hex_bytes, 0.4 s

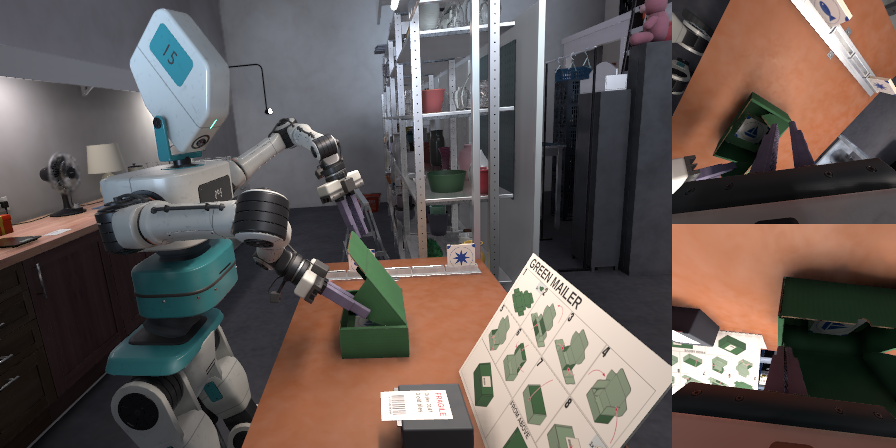R 30 436 939, 81 58 -9, 12 -3 99, 2. L 42 312 1188, 31 95 -5, 73 -20 65, 20. Base. Camera 552, -2 23 97, 100 8 0

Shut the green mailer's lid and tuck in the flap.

800800800800800800FFF71A8917A19268A5B7287E800800800
